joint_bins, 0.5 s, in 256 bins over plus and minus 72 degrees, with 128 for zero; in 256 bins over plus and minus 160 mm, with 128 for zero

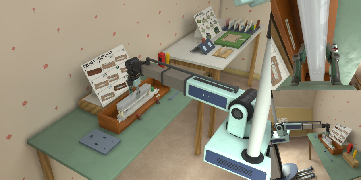R joints 9 89 139 140 0 -89 81, 781 -111 116, 0 0 -100, -100 0 0, 45. Torso joints 661. Base. Camera -223 1178 1107, 53 -68 -50, -81 -59 -5

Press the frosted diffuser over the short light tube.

128 126 128 128 128 130 128 94 128 128 128 128
